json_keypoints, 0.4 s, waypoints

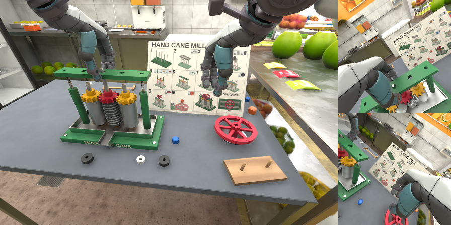R 667 -63 216, 0 0 -100, 97 26 0, 29, tips 21 34 153, 34 82 154, 9 83 154. L 682 267 235, 1 -2 -100, -100 -1 -1, 41, tips 21 -27 153, 33 -89 154, 9 -89 154. Base. Head 7 36. Camera 278 11 397, 80 11 -59, 13 -99 0
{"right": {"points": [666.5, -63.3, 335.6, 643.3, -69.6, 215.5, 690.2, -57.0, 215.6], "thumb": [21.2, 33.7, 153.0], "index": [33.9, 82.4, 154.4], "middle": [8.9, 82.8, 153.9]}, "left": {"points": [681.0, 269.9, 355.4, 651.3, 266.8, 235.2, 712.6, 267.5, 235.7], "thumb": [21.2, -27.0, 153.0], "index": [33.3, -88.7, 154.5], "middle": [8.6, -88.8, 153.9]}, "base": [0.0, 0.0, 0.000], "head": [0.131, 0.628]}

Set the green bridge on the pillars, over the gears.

{"right": {"points": [666.2, -62.9, 335.7, 642.9, -69.2, 215.7, 690.0, -56.6, 215.8], "thumb": [21.4, 33.4, 153.1], "index": [33.8, 82.3, 154.3], "middle": [8.9, 82.9, 153.9]}, "left": {"points": [681.4, 269.3, 345.4, 658.8, 266.9, 225.3, 705.2, 267.3, 225.5], "thumb": [23.8, -56.9, 144.9], "index": [32.6, -74.2, 151.1], "middle": [8.0, -74.2, 149.0]}, "base": [0.1, -0.5, 0.000], "head": [0.134, 0.628]}
